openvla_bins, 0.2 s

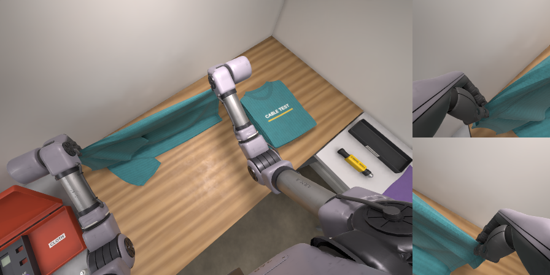R 37 -221 786, 0 36 93, -49 -81 32, 0, tips 14 36 125, 21 50 125, 5 52 126, -11 47 122, -28 48 109. L -486 52 680, 0 36 93, 49 81 -32, 1, tips 15 -35 125, 21 -51 126, 5 -52 126, -11 -47 122, -28 -49 110. Base. Camera 1694, 0 -36 -93

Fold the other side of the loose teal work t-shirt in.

124 119 121 128 128 128 0 128 128 128 128 128 128 128 128 128 128 128 128 128 128 128 124 119 122 128 128 128 0 128 128 128 128 128 128 128 128 128 128 128 128 128 128 128 128 128 128
